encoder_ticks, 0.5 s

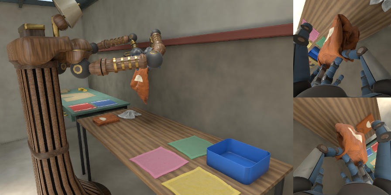R joints 42 92 -63 92 105 -100 -32, 703 -150 534, 1 34 -94, 4 94 34, 1, tips 0 -12 174, 116 0 177, 0 9 173, -116 0 177. L joints 28 108 -82 85 119 -82 -33, 710 -20 533, -2 -34 -94, 4 94 -34, 1, tips 0 12 174, 116 0 177, 0 -9 173, -115 0 177. Torso joints 380. Base. Camera -379 -1419 649, 62 75 -22, 77 -64 -4
2525,3098,1327,3100,3248,913,1684,1,0,-12,174,116,0,177,0,9,173,-116,0,177,2372,3280,1113,3019,3398,1111,1672,1,0,12,174,116,0,177,0,-9,173,-115,0,177,380,0,0,2048

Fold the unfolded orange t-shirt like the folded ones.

2532,3092,1325,3082,3238,906,1656,0,0,-1,167,115,0,177,0,-8,162,-115,0,177,2343,3277,1100,2991,3391,1117,1668,0,0,2,168,116,0,177,0,7,162,-116,0,177,382,0,0,2048
